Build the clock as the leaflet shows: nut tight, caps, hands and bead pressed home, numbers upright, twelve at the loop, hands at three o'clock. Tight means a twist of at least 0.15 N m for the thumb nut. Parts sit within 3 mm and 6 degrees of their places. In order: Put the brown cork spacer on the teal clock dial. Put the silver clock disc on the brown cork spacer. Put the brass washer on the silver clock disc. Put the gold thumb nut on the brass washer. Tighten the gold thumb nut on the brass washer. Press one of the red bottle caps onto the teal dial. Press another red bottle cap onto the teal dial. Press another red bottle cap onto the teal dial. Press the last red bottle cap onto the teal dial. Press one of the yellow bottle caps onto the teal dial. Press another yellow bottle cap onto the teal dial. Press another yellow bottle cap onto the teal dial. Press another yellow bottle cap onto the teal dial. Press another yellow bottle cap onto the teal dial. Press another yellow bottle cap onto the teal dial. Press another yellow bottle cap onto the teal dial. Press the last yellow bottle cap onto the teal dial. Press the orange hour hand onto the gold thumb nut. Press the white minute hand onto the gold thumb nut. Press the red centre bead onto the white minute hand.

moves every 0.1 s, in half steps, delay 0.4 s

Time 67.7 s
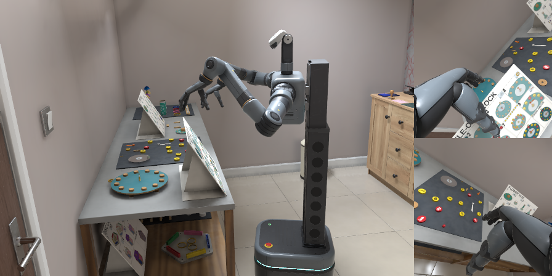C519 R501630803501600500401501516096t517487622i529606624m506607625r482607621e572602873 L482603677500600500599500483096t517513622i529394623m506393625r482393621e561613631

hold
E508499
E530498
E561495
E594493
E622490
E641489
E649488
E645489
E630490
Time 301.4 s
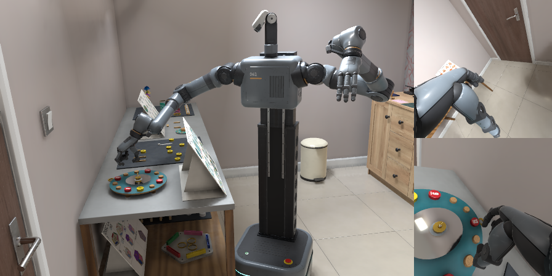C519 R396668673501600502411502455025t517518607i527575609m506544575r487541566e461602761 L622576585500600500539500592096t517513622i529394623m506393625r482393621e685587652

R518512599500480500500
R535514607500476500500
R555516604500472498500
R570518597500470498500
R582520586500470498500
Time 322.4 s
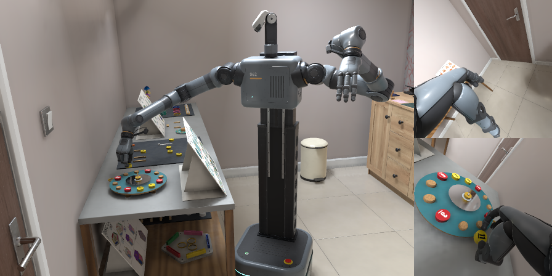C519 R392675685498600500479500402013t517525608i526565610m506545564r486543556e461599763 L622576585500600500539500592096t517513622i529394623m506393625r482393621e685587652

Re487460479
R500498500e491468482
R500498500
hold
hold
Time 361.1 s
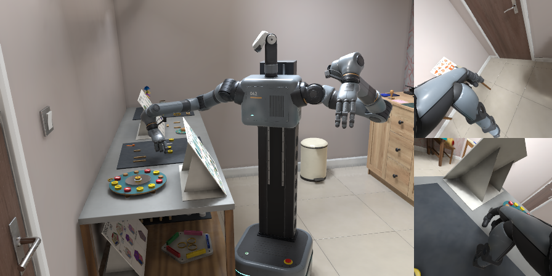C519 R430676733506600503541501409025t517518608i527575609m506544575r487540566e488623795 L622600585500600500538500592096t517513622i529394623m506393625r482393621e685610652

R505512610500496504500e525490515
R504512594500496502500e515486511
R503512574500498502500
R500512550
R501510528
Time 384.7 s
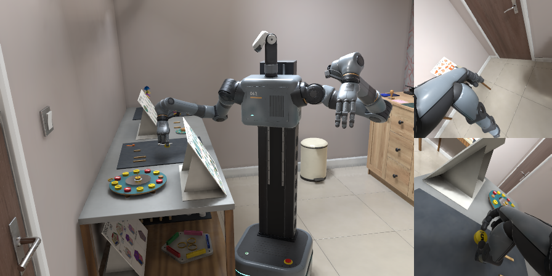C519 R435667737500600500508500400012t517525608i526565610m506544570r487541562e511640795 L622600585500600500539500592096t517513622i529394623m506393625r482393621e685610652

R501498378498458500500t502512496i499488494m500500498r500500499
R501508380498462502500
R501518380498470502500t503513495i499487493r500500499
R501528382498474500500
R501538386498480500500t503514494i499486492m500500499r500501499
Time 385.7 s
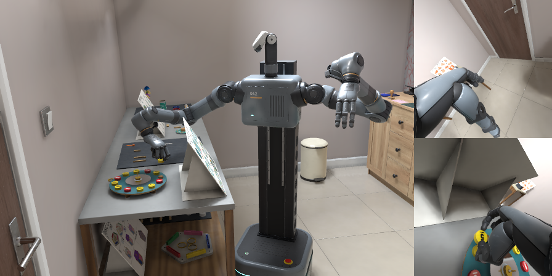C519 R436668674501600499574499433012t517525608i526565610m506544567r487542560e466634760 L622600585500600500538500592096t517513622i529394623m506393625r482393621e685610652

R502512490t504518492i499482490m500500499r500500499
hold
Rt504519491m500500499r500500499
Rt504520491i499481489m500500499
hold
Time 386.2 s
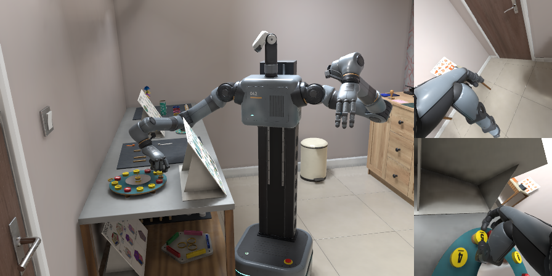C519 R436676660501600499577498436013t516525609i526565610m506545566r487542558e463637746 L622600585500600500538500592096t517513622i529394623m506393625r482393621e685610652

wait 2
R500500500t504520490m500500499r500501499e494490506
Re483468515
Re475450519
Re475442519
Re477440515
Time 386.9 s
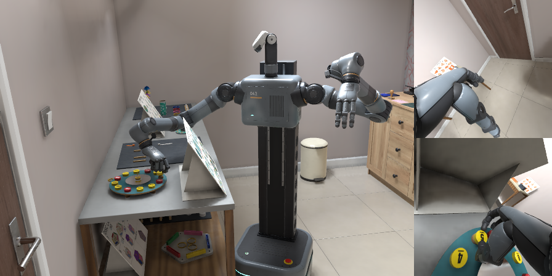C519 R436676660501600498577498436013t517525609i526565610m506545565r487542558e463637746 L622600585500600500539500592096t517513622i529394623m506393625r482393621e685610652

Re478442511
R498500500
hold
hold
hold
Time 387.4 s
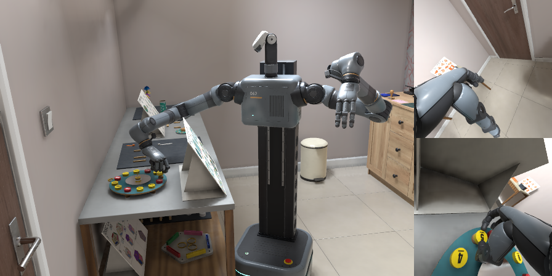C519 R436676660501600499577499436013t516525609i526565610m506545564r486543557e456621750 L622600585500600500539500592096t517513622i529394623m506393625r482393621e685611652

R504504500500498502500
R508510500502498504500
R506516500
R502518500
R500516500
R500512500
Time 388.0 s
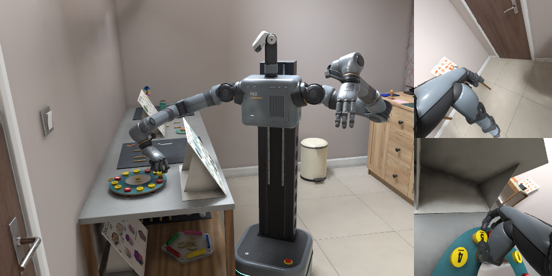C519 R436677660500600499577499437013t516525609i526565610m506545564r486543557e456621750 L622600585500600500538500592096t517513622i529394623m506393625r482393621e685611652

R500510500
R500516502
R500522502
R498528502
R498534502
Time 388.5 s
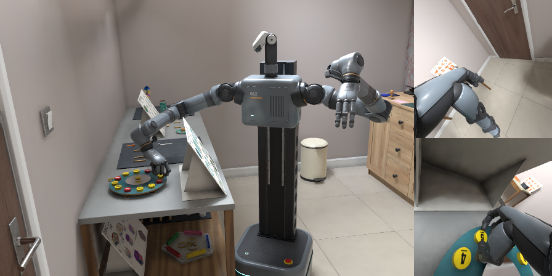C519 R437680660499600499577500437013t517525609i526565610m506545564r486543557e456622750 L622600585500600500539500592096t517513622i529394623m506393625r482393621e685611652

R498538504
Rt503520492
R498536502504500498500
hold
hold
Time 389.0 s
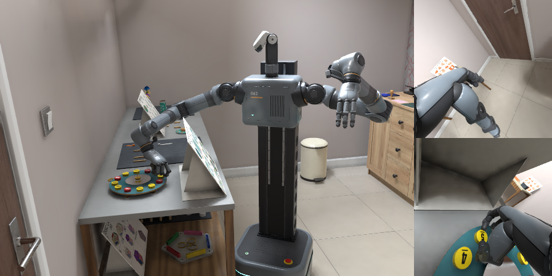C519 R437681660499600498577500437013t516526607i526566609m506545564r486543557e457623750 L623600586499600499539501592096t517513622i529394623m506393625r482393621e685611652

R498526502t503515495i499485494e502502502
R498518502t501505499i500494499e500496502
R498508502t500499500i500501500
R498502502i500501500
R498500502t500498500
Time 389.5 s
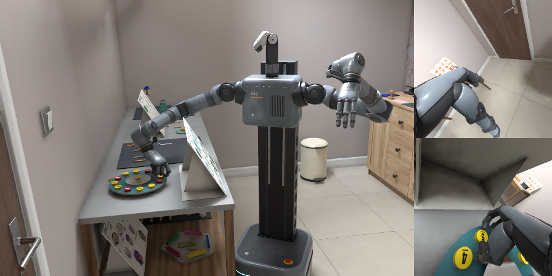C519 R437681660499600499577500437013t516525607i526566608m506545564r486543557e457623749 L623600586499600499539501592096t517513622i529394623m506393625r482393621e685611652

Rt500498500i500502500
Rt500495500i500506500m500500501
Rt501496500i501507500m500499505r500498504
Ri500505501m500500506r500497507
R500498500m500500506
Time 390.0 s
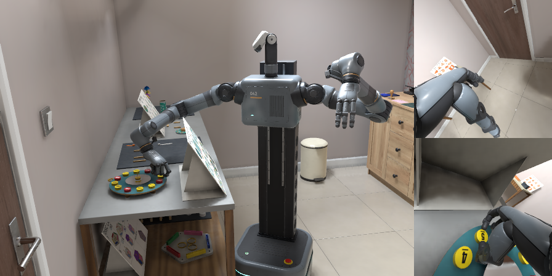C519 R436681660500600500577500437015t516524607i526567608m506545564r486543557e456621750 L622600585500600500538500592096t517513622i529394623m506393625r482393621e685610652

R500490500m500500506r500499506
R496482504500504500500t501502500i500498500m500499506r500500504
R471478521500524500500t500505500i499495500
R442480543500546500500m500500502
R421484562498564500500i500496500
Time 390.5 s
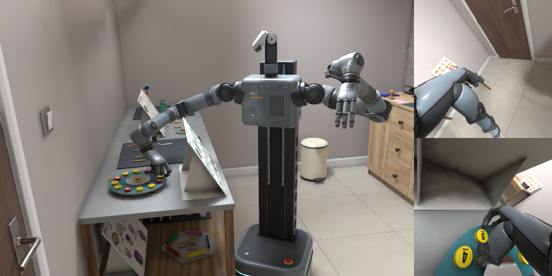C519 R436681660499600500577500437022t517520607i526573609m506544569r487540563e456621750 L622600585500600500538500592096t517513622i529394623m506393625r482393621e685610652

R411490572498576498500t501500500i500498499
R409494580500582498500t501505498i499493497m500500497r500500498
R414496582500582500500t500501500i500499500m500500499r500500501e525464569
R420496582500580502500t500503499i500496499m500500499r500500499e527464563
R422496584500582500500t499498501i500504502m500500502r500500501e526468555
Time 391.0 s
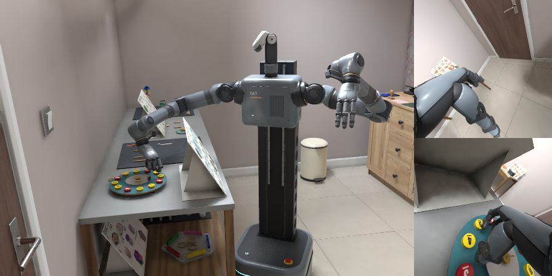C519 R423676670500600500549500413015t517524607i526568609m506544575r487540566e458615763 L622600585500600500539500592096t517513622i529394623m506393625r482393621e685610652

R428498587500582500500t500498501i500503501e526470549
R434500589500580500500m500500501e528472545
R438500591500582502500
R442502593500582502500
R448504594500582500500
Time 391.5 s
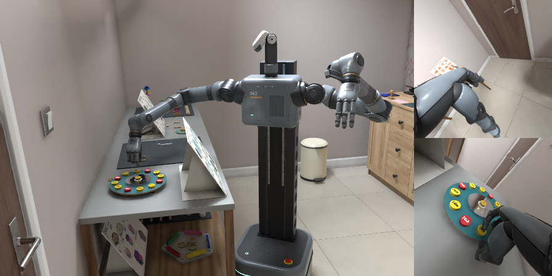C519 R403675690501600499482499402011t517527606i526564608m506544574r487540566e464608777 L622600585500600500539500592096t517513622i529394623m506393625r482393621e685610652

R452504596500582500500
R458506600502584500500
R462506602502584500500
R466506602502582500500e512528505
R471508605502582500500e506524500
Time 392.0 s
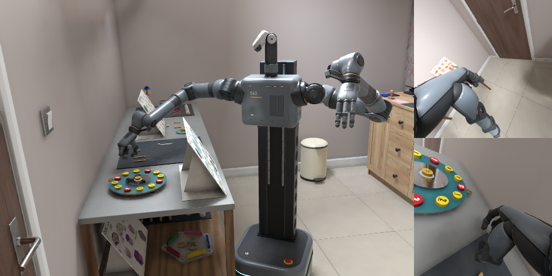C519 R386674714501600498420500440014t517525608i526568609m506544575r487540566e471604787 L622600585500600500538500592096t517513622i529394623m506393625r482393621e685610652

R477508607502582500500e502520496
R483508609502584500500e496518490 L500500500
R489510611502584500500e493516488
R493510612502582500500e487516483
R497510616502582498500e485516479
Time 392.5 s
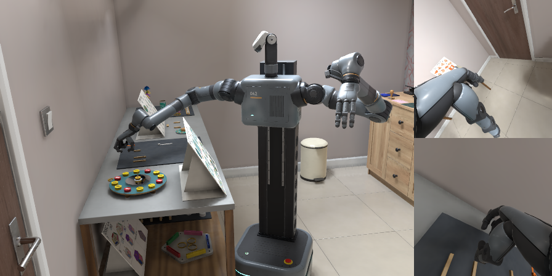C519 R376675744500600498402501519014t517525608i526568609m506544575r487540566e475612789 L622600585500600500539500592096t517513622i529394623m506393625r482393621e685610652

R503510616502582498500e483514475
R507512616502582498500e479514469
R511510612502578498500e474512463
R514510597502566498500e474510463
R513512573502550498500e474506463
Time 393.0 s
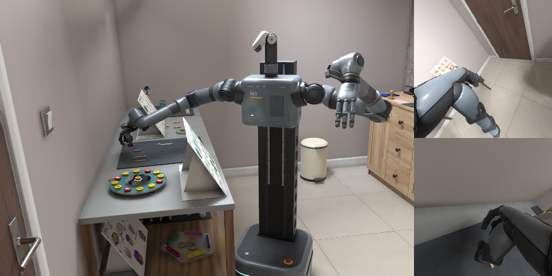C519 R372677774499600498442501582014t517525608i526568609m506544575r487540566e473616785 L622600585500600500539500592096t517513622i529394623m506393625r482393621e685611652

R510512550502534498500
R507510528502520500500
R502506510502508500500
R502502502
hold
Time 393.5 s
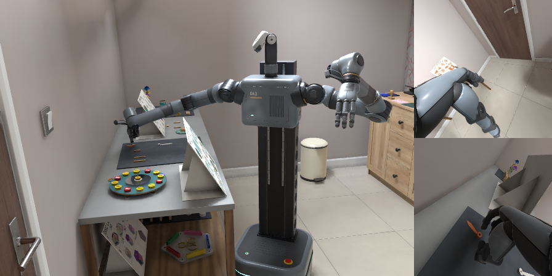C519 R375680800499600499498501600014t517525608i526568609m506544575r487540566e466618776 L622600585500600500539501592096t517513622i529394623m506393625r482393621e685611652

hold
hold
hold
hold
R498502500500502500500
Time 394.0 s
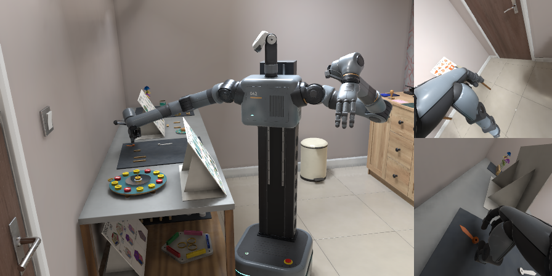C519 R375681802499600500504500600014t517525608i526568609m506544575r487540566e466619775 L622600585500600500538500592096t517513622i529394623m506393625r482393621e685611652

R498506500
R498510498
R498512498500502498500
R498512498
R498510498500502500500
R500512500
R500510500
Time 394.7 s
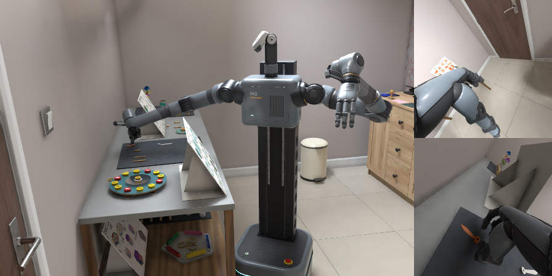C519 R375683802500600500505500600014t517525608i526568609m506544575r487540566e465620772 L622600585500600500539500592096t517513622i529394623m506393625r482393621e685611652

R500510500
R500510500t500501500i500499500
R500510500
R500508500t501507498i500494498m500500498r500500499
R500506500t500503500i500497500m500501500r500500501
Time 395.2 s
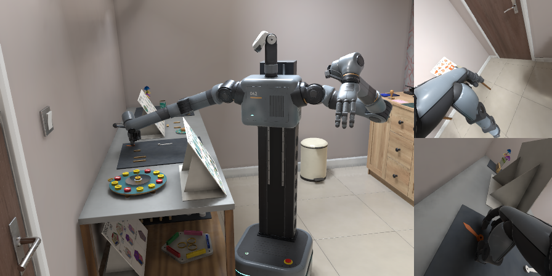C519 R375686802500600500506500600014t517525608i526568609m506544575r487540566e464621770 L622600585500600500539500592096t517513622i529394623m506393625r482393621e685611652

R500504500t500505498i499495498m500500499r500500499
Rt499497501i500501501m500500501r500500501
R500502500t500499500i500498500
R500504500t500498501i500502501
R500504500
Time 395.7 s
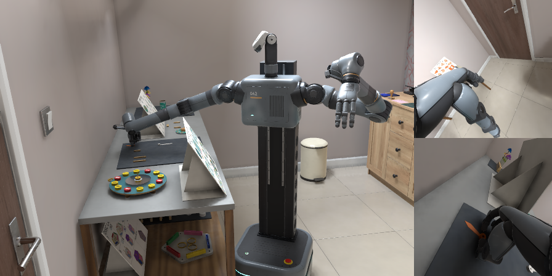C519 R375688802500600500506500600008t518529607i525563608m506544574r487540567e463622768 L622600585500600500539500592096t517513622i529394623m506393625r482393621e685611652

R500504500i500502501
R500500500
hold
Ri500501501
hold
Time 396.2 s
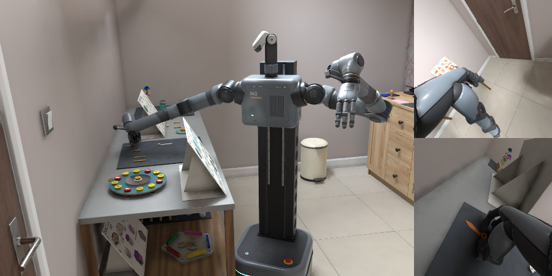C519 R375688801499600500506500600009t518529607i525564608m506544575r487540567e463622768 L622600585500600500539500592096t517513622i529394623m506393625r482393621e685611652

hold
hold
R500498500i500501500
R500494500
hold
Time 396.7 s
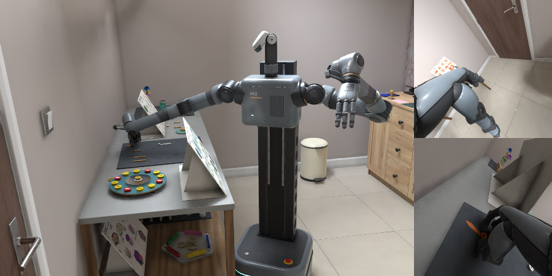C519 R375688801499600500506500600009t518528607i526564609m506544575r487540567e463622768 L622600585500600500538500592096t517513622i529394623m506393625r482393621e685611652

hold
hold
hold
Ri500499500
hold
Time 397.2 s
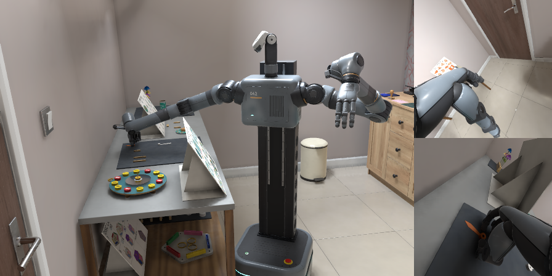C519 R375687801500600500506500600010t517528607i526564609m506544575r487540567e463622769 L622600585500600500539500592096t517513622i529394623m506393625r482393621e685611652

hold
R502498502
R504498502t500502500i500497500
R504500502t500505500i500495500
hold
Ri500495500
Ri500495500
Rt500502500i500495500
Rt500501499i500497498r500500499
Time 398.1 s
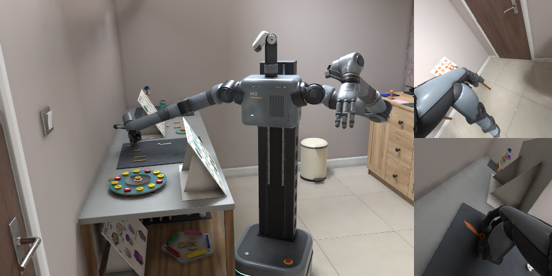C519 R375687802500600500506500600005t517531607i525561609m506544575r487540567e464622770 L622600585500600500539500592096t517513622i529394623m506393625r482393621e685611652

Rm500500498r500500498
Rt501505498i500495497r500500497
R500496500m500500497
R500490500
R500484500r500500499
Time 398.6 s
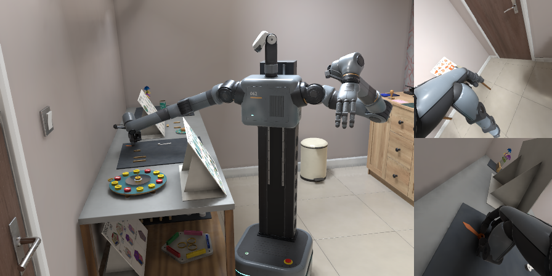C519 R375687802500600500506500600002t517532608i525557609m506544575r487540567e464622770 L622600585500600500539500592096t517513622i529394623m506393625r482393621e685611652

R500478500t501506498i500494497m500500499
R500478500t501507497m500500498r500501498
R500482502i499493496
Rt501508497i499492496
hold
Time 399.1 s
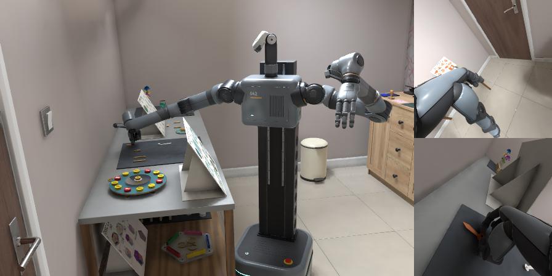C519 R375684802500600500506500600002t517532608i525557609m506544572r487540564e464620772 L622600585500600500539500592096t517513622i529394623m506393625r482393621e685611652

R500500498t501510496i499491495m500500499r500500499
hold
Rt502511495i499489494m500500499r500500499
hold
Rt502512494i499488493m500500499r500500499
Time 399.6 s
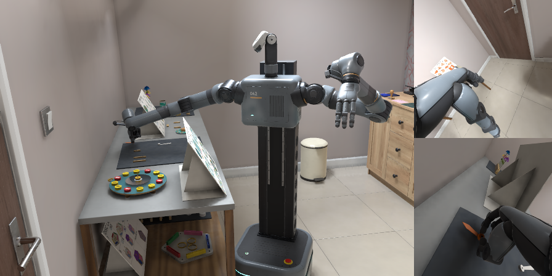C519 R375682802500600500506500600001t517532608i525557610m506544570r487541562e465619773 L622600585500600500539500592096t517513622i529394623m506393625r482393621e685611652

hold
Rt503514494i499487492m500500498r500500499 B501500501
B507500511
Rt503515493i499486491r500501499 B517500528
R498498494 L500502496 B524501544
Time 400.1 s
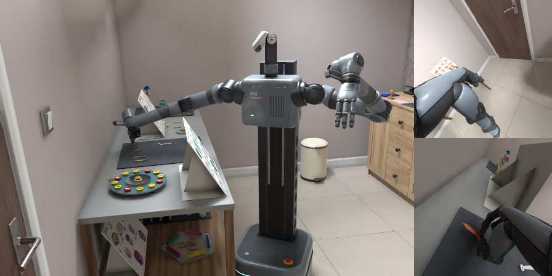C519 R375682802500600500506500600001t517532608i525556610m506544568r487541561e465619773 L622600585500600500539500592096t517513622i529394623m506393625r482393621e685611652

R498498488t503516492i499485490m500500499r500501499 B525501547
L504504494 B518501534
Rt503517491i499484489r500500499 L504500502
R503500516 L499494512
Rt503518490i499483488m500501499r500500499
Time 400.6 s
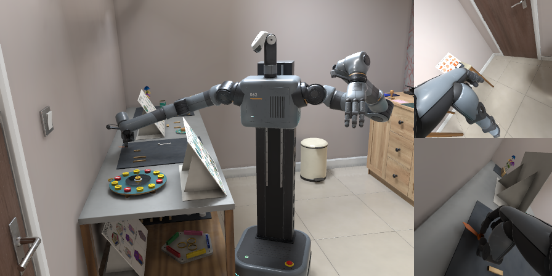C519 R366682771500600500496500600001t517533608i525557610m506544567r487542559e458619752 L633600582500600500529500596096t517513622i529394623m506393625r482393621e689611655

hold
Rt503519489i499482487m500501498r500500499
hold
hold
hold
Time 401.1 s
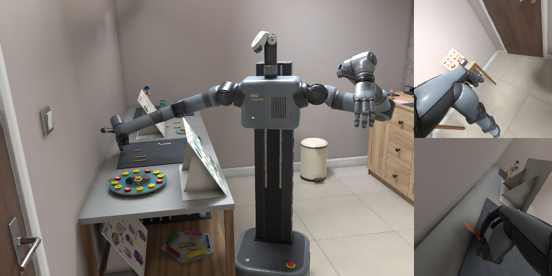C519 R365682767500600499494501600001t517533608i525557610m506544565r487542558e457619748 L636599583500600499527501596096t517513622i529394623m506393625r482393621e690611656

hold
hold
R500496498 L500498498
R500484500e500486500 L502486500e500486500
R500468502e500470500 L502468502e500470500
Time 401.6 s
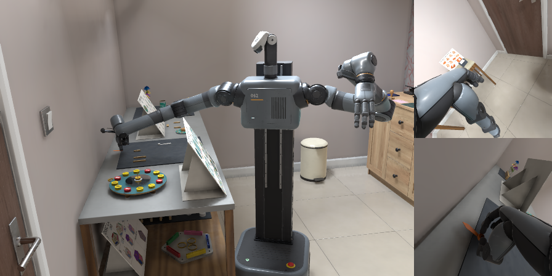C519 R365682767500600500494500600002t517533608i525557610m506545564r487542558e457619748 L636600582500600500527501596096t517513622i529394623m506393625r482393621e690611655

R500460502t504520489i499481486r500501499e500460500 L500460500e500460500
R502464500e500460500 L500464500e500462502
R502476498e500474498 L500476500e500474502
Rt503517491i499484489m500500499r500500499e500490500
R500500500t502512494i499488492m500500498
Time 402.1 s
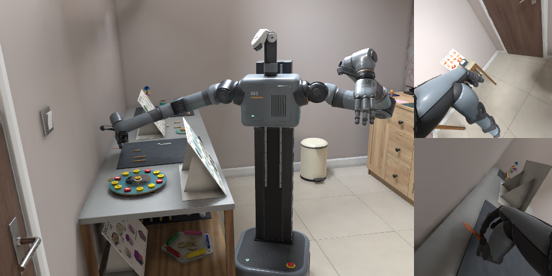C519 R364677766500600500494500600002t517533608i525557610m506545564r487542557e457616748 L636595582500600500527500596096t517513622i529394623m506393625r482393621e690607655

Rt501510495i499490494m500500499
hold
L500500500
R500498498500496500500t502511495i499489493
R502496494500488500500
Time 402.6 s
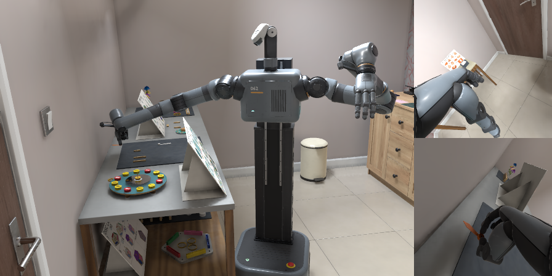C519 R365673766500600500494500600002t517533608i525556610m506545562r486543556e457610748 L636591581500600500527500596096t517513622i529394623m506393625r482393621e690602656

R505494488500474500500
R508492481500454500500
R512490471500434500500
R517490463500422500500t502513494i499487492m500500501
R519492457500414500500t503515492i499486490
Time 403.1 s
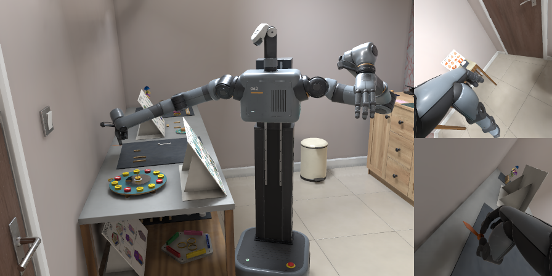C519 R365672765500600500487500599002t517533608i525556610m506545563r486543556e458610750 L636591581500600500527500596096t517513622i529394623m506393625r482393621e690602656

R518496453498412500500t503517491i499484489e557496561
R518496453498410500500t503519490i499483488e557524545
R518498453498410500500t503520489i498481487e554540530
R518498453500410500500e545536520
R520496451500412500500e533530511
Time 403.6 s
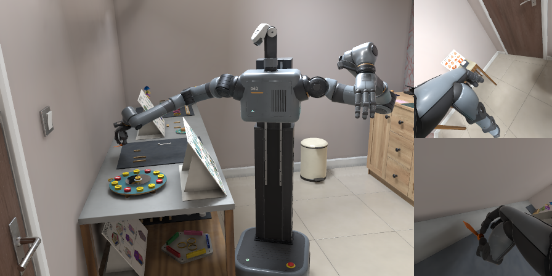C519 R369670756500600501429499570002t517533608i525556610m506545563r486543556e470607769 L636591581500600500527500596096t517513622i529394623m506393625r482393621e690602655

R520496449498412500500e520518506
R520498449498414498500e508514499
R520498449500416498500e494504494
R520498449500418500500e485492493
R520496447498418500500e473488486
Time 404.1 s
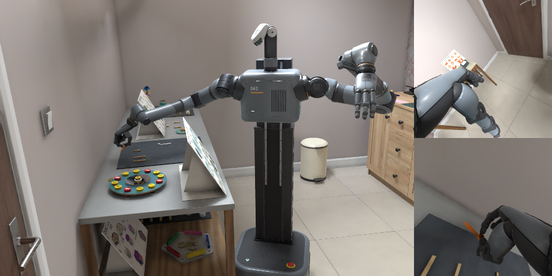C519 R375669742500600500401500487002t517533608i525556610m506545564r486543556e483615778 L636591581500600500527500596096t517513622i529394623m506393625r482393621e690602655

R520496445498416498500
R523496440500414498500
R525496436500412498500
R528496430500410498500
R528496428500410498500
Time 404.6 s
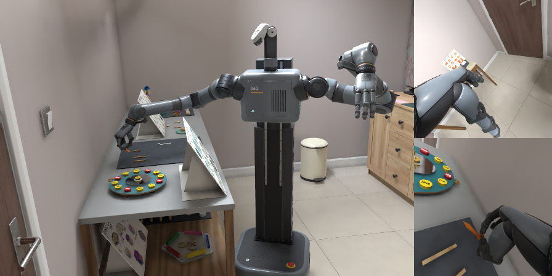C519 R380668728499600500437499422002t517533608i525556610m506545564r486543556e478614774 L636591582500600500527500596096t517513622i529394623m506393625r482393621e690602656

R530496426500410498500
R532496420500410498500
R533496414500412498500e444478417
R535496410502414500500e450478416
R535496412502422500500e462488415
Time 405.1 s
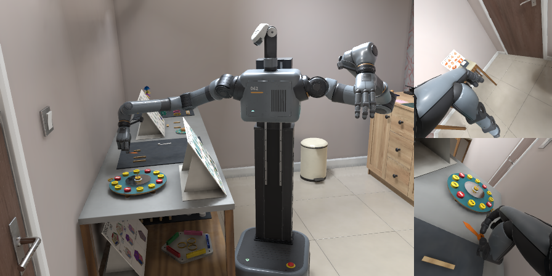C519 R386667712499600500506500400002t517533608i525556610m506545564r486543556e467613764 L636591582500600500527500596096t517513622i529394623m506393625r482393621e690602656

R532496420500434500500e472498422
R525498436500452498500e483500436
R517500457500468500500
R510500477500484500500
hold
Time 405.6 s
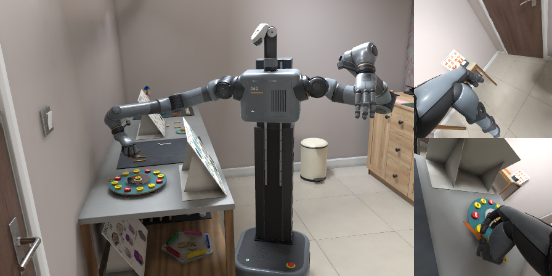C519 R397667687500600500578500437002t517533608i525556610m506545564r486543556e453610738 L636591581500600500527500596096t517513622i529394623m506393625r482393621e690602656

R502500498
R500500500500500500500
hold
hold
Re498490504
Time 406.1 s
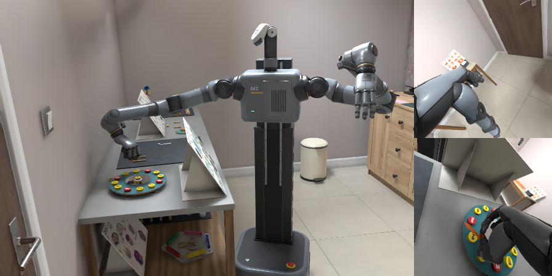C519 R399667681500600500586500450002t517533608i525556610m506545564r486543556e451610732 L636591581500600500527500596096t517513622i529394623m506393625r482393621e690602655

R500500500e494472506
Re492458505
Re490450501
Re490452497
Re492452493
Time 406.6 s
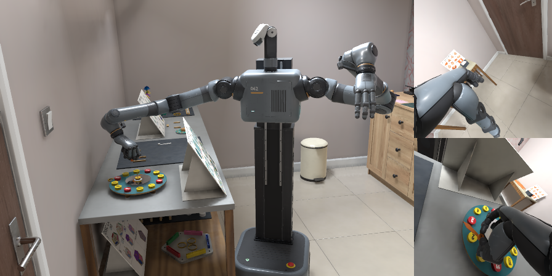C519 R399667681500600500586500450002t517533608i525556610m506545564r486543556e451607732 L636591581500600500527500596096t517513622i529394623m506393625r482393621e690602655

R500498500e493456489
Re495464490
Re497468490
Re495468486
Re495472484
